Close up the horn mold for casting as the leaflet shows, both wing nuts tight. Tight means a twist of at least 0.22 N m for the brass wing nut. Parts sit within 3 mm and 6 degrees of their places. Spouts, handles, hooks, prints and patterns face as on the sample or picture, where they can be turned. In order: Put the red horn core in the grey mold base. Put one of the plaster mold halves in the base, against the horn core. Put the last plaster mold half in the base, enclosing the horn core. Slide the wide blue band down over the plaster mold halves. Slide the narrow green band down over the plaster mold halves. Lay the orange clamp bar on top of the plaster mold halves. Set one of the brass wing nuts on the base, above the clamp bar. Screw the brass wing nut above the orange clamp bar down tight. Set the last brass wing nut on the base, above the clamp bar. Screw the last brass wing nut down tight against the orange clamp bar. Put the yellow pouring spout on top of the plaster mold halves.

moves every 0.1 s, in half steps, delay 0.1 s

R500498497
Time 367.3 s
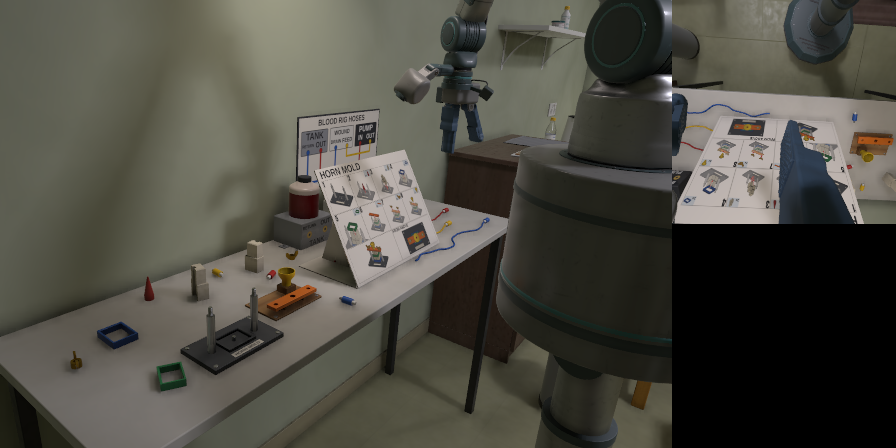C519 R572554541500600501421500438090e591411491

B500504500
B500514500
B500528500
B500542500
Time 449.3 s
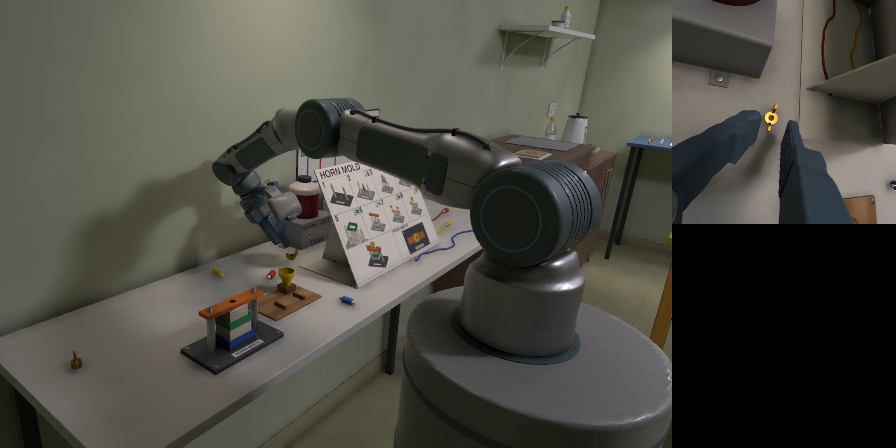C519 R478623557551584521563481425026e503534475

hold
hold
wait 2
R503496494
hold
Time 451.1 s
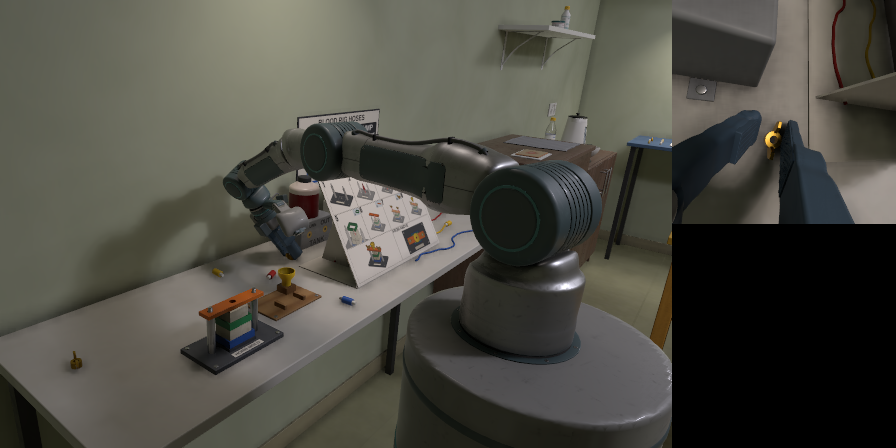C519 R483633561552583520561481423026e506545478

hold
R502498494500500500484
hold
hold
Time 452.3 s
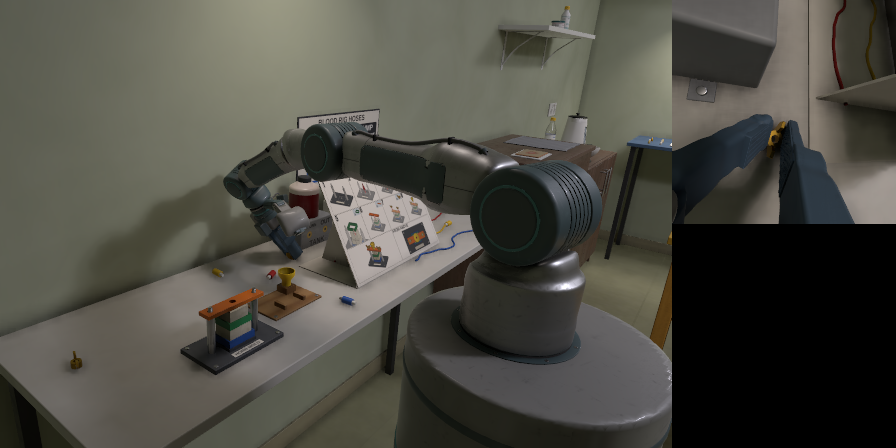C519 R483633562552583520561481423014e506545478

R482462463500494500500
R477452444498490499500
R482456439499490499500
R495478465
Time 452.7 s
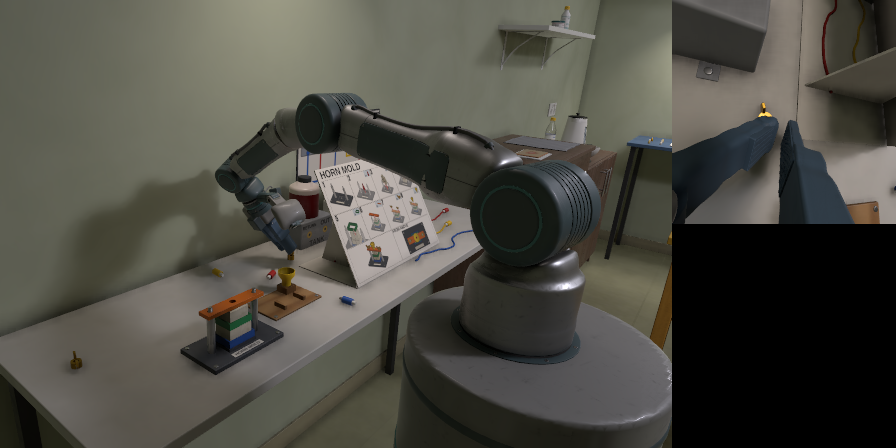C519 R479625553551583522565480427009e503531475

hold
hold
R501496496503508503506
R503494497507520507514
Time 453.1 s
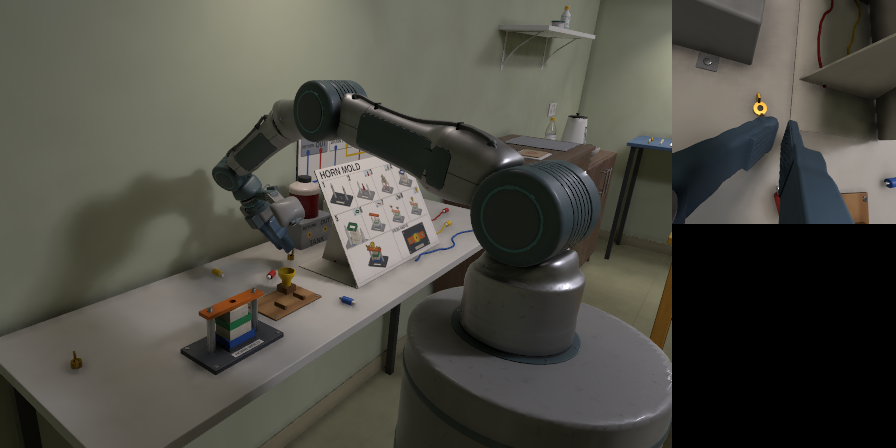C519 R479624551551583522565480427009e503526473

R504494501512536514500
R502498504513550519518
R502500504515558520500
R503502504514560519507
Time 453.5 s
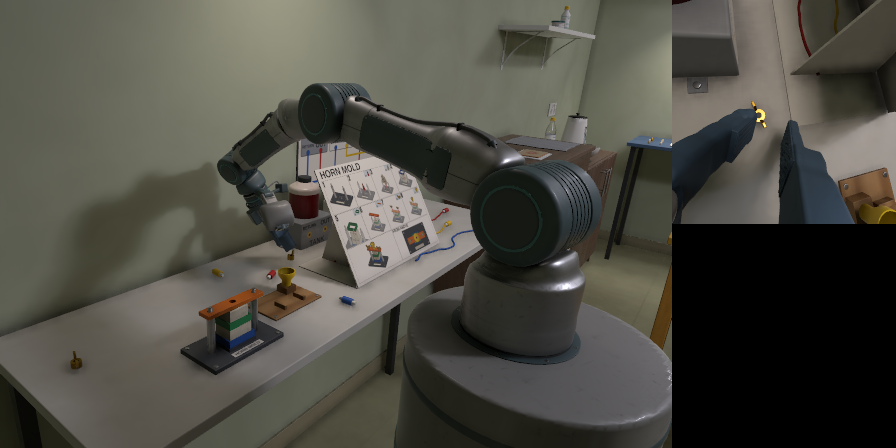C519 R479624552547587515542493409031e505527475

R500500504512558518500
R499502502512558518508
R502504502511558518500
R500502502509554516505
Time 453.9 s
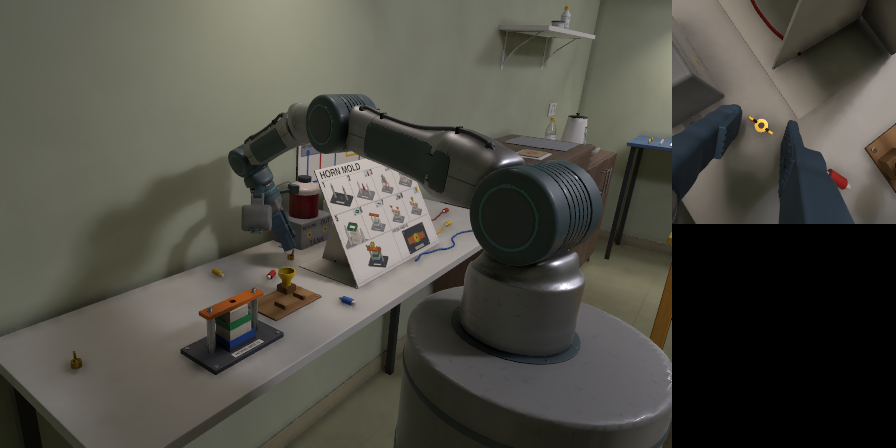C519 R479625553540591505504504400046e508532478

R502502502505542512500
R502502500503526508500
R501500498503512503500
hold
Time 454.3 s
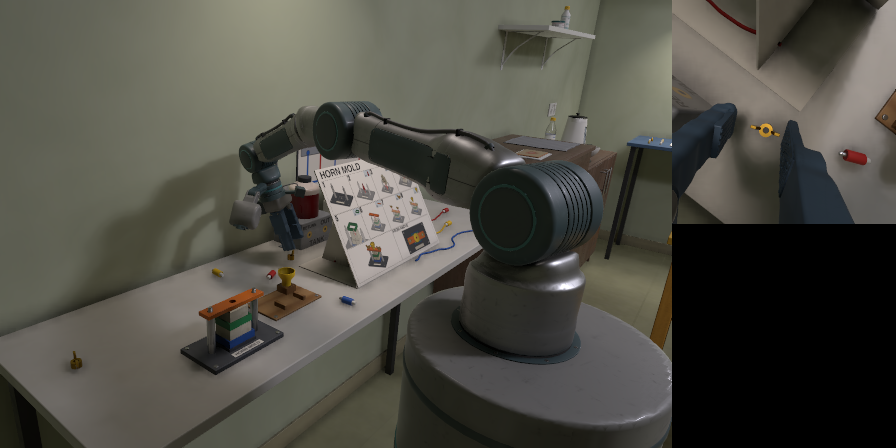C519 R479626555532595498471508405051e511535481

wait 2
R502496493500500500500
R502498493
R502504493
R503512495
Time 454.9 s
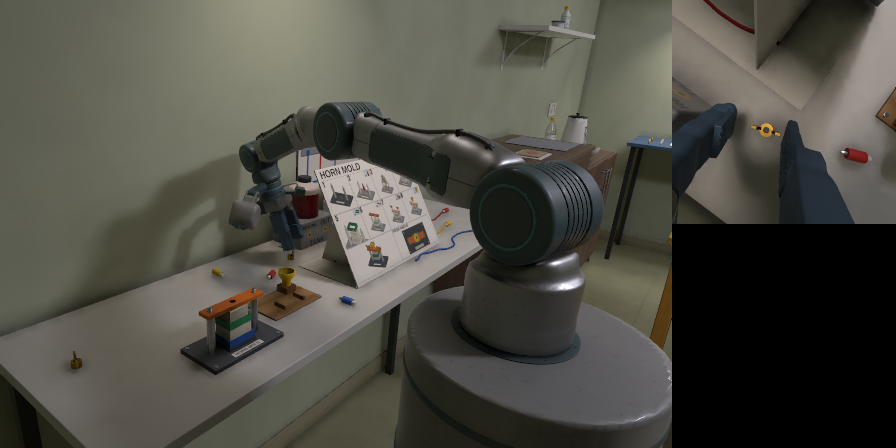C519 R479626555532595498470508405051e511535481

R503524495
R503534497500502500500
R503528497
R505518496
